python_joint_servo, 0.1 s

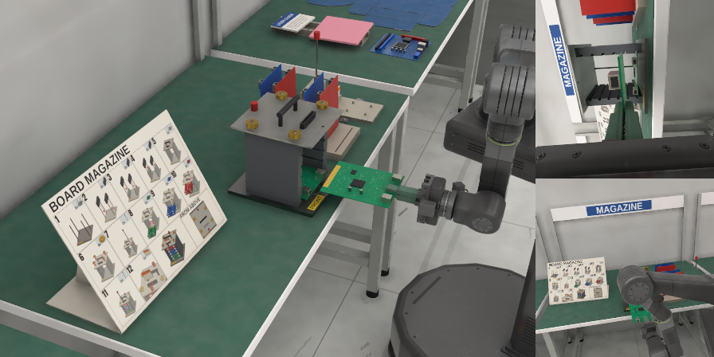R joints -111 84 111 -86 89 104, 153 390 861, 96 29 1, 1 -2 -100, 1. Torso joints 537. Base. Camera -606 1736 1906, 54 -63 -55, -76 -65 0
arm.servo_j([-1.937, 1.466, 1.936, -1.500, 1.559, 1.808])
arm.gripper.move(0.001)
torso.move(0.537)
base.move(0.000, 0.000, 0.000)

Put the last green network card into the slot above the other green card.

arm.servo_j([-1.873, 1.474, 1.947, -1.590, 1.579, 1.851])
arm.gripper.move(0.000)
